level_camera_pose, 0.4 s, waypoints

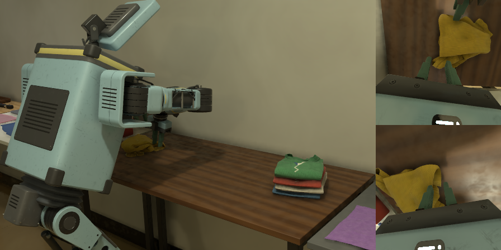R -167 588 1930, -16 98 15, 74 22 -64, 26. L -248 513 2068, 24 95 -20, -77 6 -63, 35. Base. Camera 1408, -1 26 97, 100 5 0
R458647732484598515574522436026 L438628767524595480423506437035 B500500500

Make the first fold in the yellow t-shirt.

R458652733480596518573526437026
